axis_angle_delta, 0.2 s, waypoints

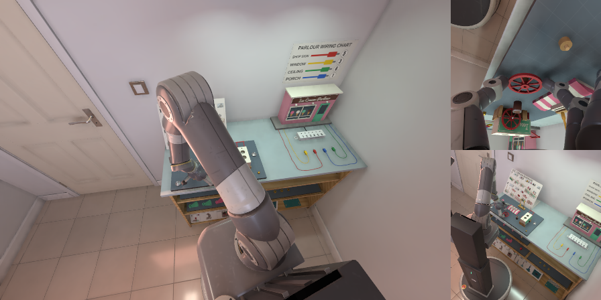R 490 50 41, 12 -41 -91, 96 28 0, 58, tips 0 -43 176, 30 119 162, 0 39 178, -30 116 164. Base. Head -21 52. Camera 11 129 882, 58 -23 -78, -36 -93 0

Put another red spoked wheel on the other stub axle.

position: 0.0 -0.1 0.4; gripper: 4.3; thumb: 0.0 0.6 -0.1; index: 0.0 -0.8 0.6; middle: 0.0 -0.8 -0.2; ring: 0.0 -0.4 0.3
base: 0.0 0.0 0.0
head: 0.1 0.0
